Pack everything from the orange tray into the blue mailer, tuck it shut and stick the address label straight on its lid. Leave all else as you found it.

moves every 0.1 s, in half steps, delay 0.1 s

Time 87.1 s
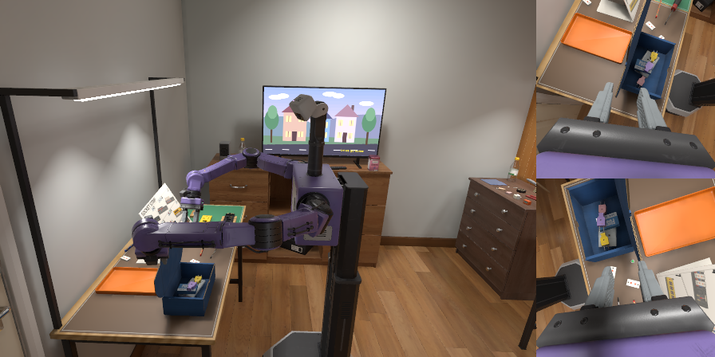C519 R412674578495587450400500509040e478615658 L409663489491581558599504511040e496612460

R470494495500488500500 L480556493482520495500
R484496497 L490532496488512497500
hold
R500498500500500502500
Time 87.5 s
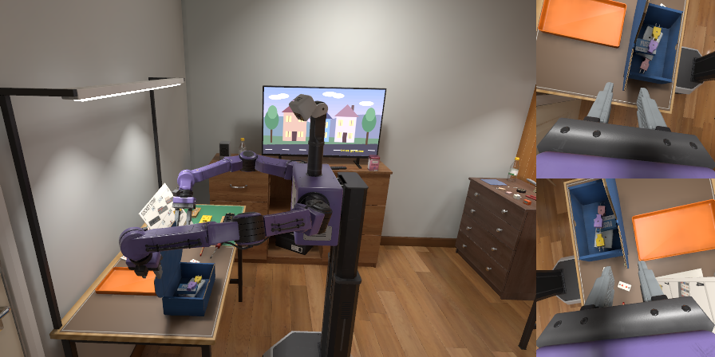C519 R407673577499587450400500502040e476616653 L406673488500586550600501498040e489615467

hold
hold
R502518490500500502497 L502518508500500502497
R505536478 L505536516
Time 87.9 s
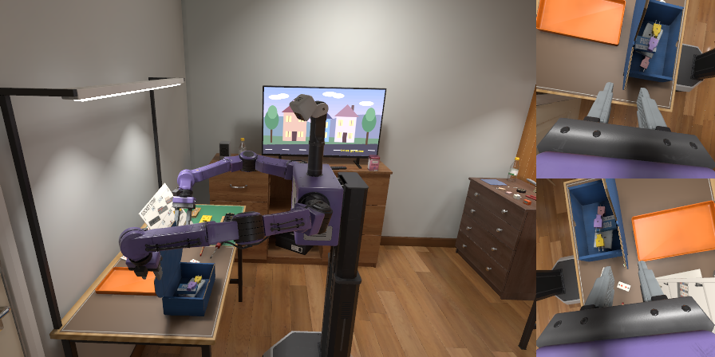C519 R407673577498587450400499502040e476616653 L406673488500587550600501498040e489615467

R507550468500500502497 L505550524500500502497
R504552466 L503552528500500502497
R501550470500500500497 L501550528500500500497
R499542476 L501542524500500500497
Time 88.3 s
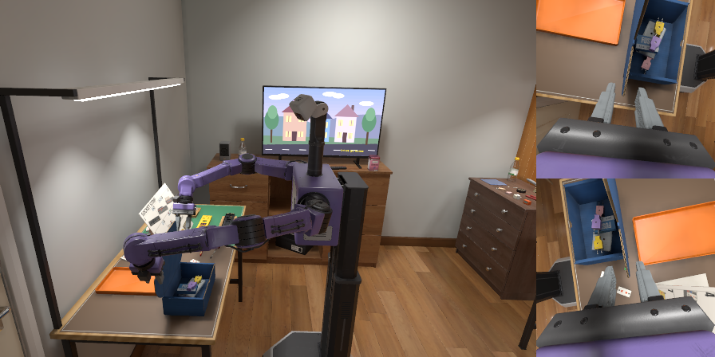C519 R408682572497587450400498502031e475621650 L407682492499587550600502498032e489618466

R499528484500500500497 L501526516500500500497
L500512508500500500497
R502502498500500500497 L500502502500500500497
L502500500500500500497
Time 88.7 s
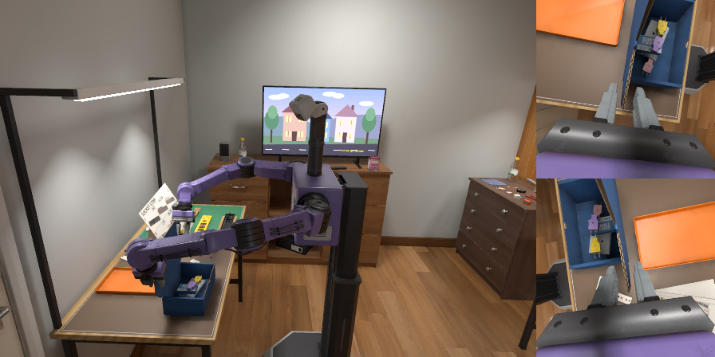C519 R408686569498587450400498502025e475623647 L407686494500587550600501498026e489620466

R500500502500500500497 L500498500500500500497
L500500500500500500497
R500500500500502500497 L500500500500500500497
L500500502500500500497
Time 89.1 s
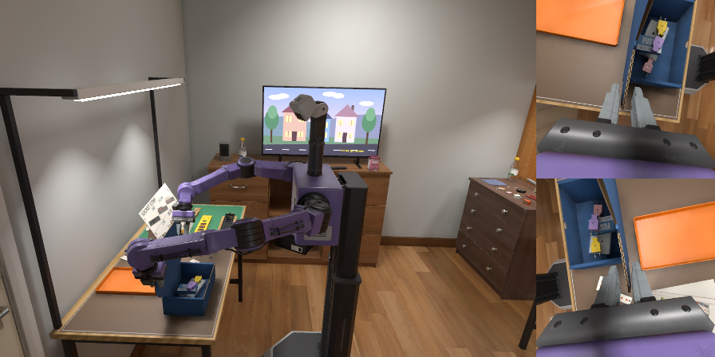C519 R408686570498587450400498502022e475623647 L407686494500587550600501498022e489620466

R500498500500500500497 L500500500500500500497
L500498500500500500497
R500500500500500500497 L502500500500500500497
L500500500500500500497
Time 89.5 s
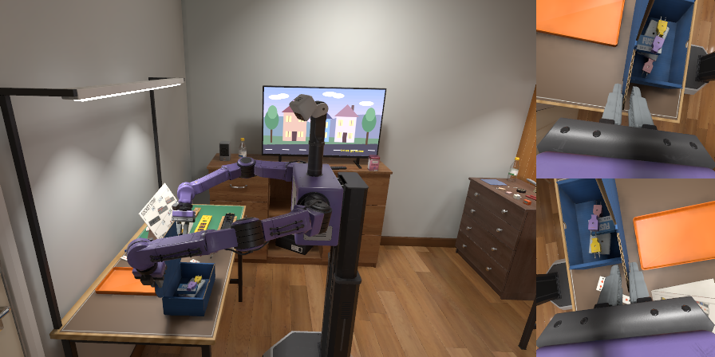C519 R408686569498587450400498502013e475623647 L407686494500587550600501498014e489620466

R502500500500500500497 L500500500500500500497
L500500500500500500497
R500500502500500500497 L502500502500500500497
hold
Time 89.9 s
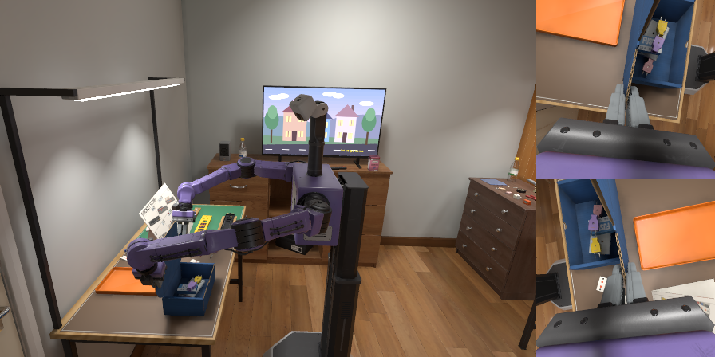C519 R408686569498587450400498502007e475623647 L407686494500587550600501498007e489620466

L500500500500500500497
hold
R500500500
L500500500500498500500
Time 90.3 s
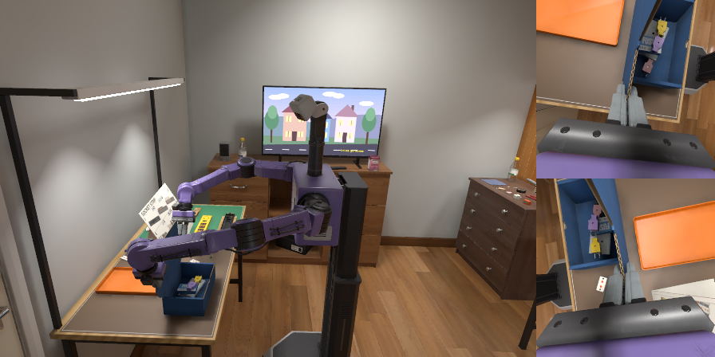C519 R408686569497587450400498502007e475623647 L407686494500587550600501498006e489620466

R504500500498510500500 L504500502500490502500
R508500500498520500500 L508500502500480502500
R512500497498532500500 L514500503502468500500
R516500497500538500500 L516500503502462500500
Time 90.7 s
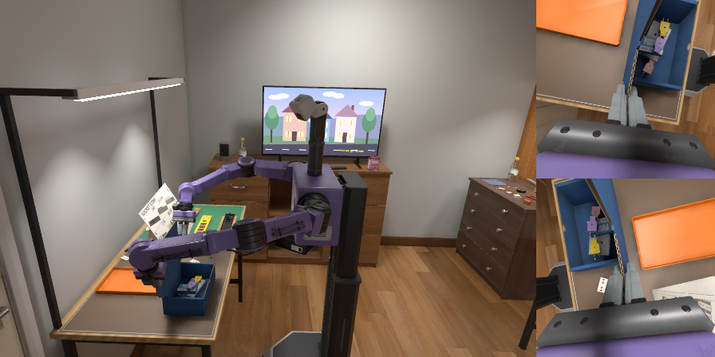C519 R409686569494586450400498510007e475622651 L407686494495587550600502506006e493619462

R516500495500544500500 L516500505502456500500
R516500495500546500500 L516500507502454500500
R518500493498546500500 L516500507502454500500
R516500491498546500500 L516500509502454500500
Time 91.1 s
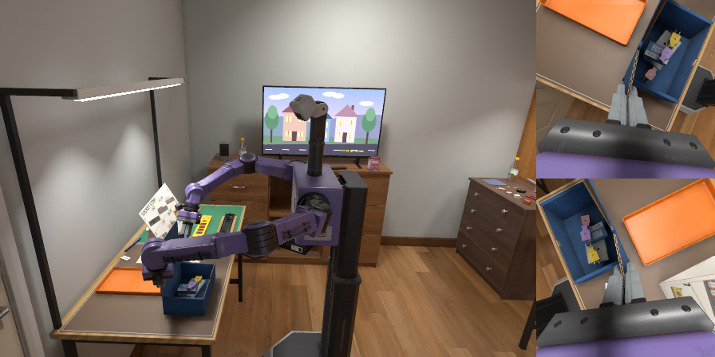C519 R411686569482586453405498532007e477618654 L410686495484586548596502529006e499617456

R516500489498546500500 L514500509502454500500
R514500489500546500500 L515500511502454500500
R513500487500546498500 L515500511502454500500
R513500487500546498500e500458466 L513500513502454500500
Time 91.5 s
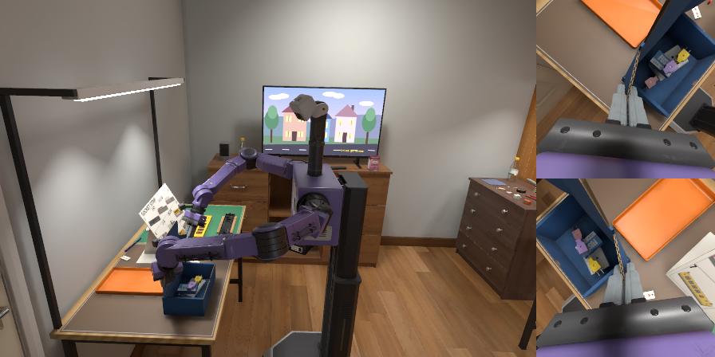C519 R414686568468586460420498560007e478611654 L413686496470586541582502557006e508616450

R511500485500546500500 L513500513502456500500
R511500485500546500500 L511500514500456500500
R511500483500544500500 L511500514500454502500
R511500483500544502500 L511500516502454502500
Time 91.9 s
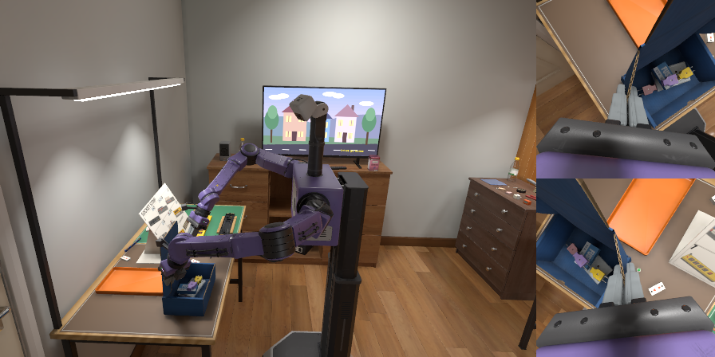C519 R416686565458586470441499580007e478604647 L415686498460586531563501578006e511614448

R511502483500544504500 L511502516502454504500
R511502483500546506500 L511502516502456506500
R513504481498546508500 L511504516502456510500
R513506481498544510500 L513506515503456512500
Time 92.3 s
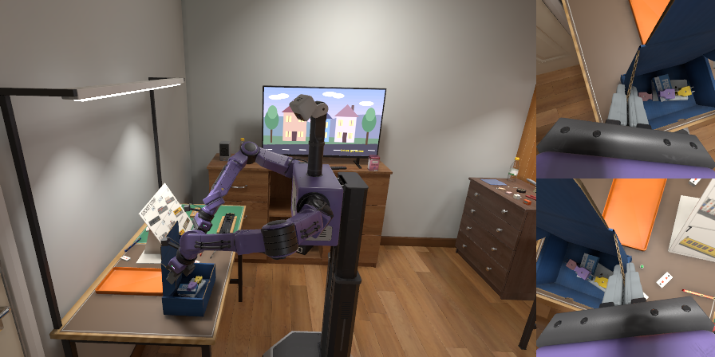C519 R418687563449584482465499594007e478601639 L418687501450584520539501592006e512612448

R515508481497542514500 L515508515503456514500
R515508483497540518500 L515510513505458518500
R517512483495538522500 L517512513505462522500
R519516485495534526500 L519514511507464528500
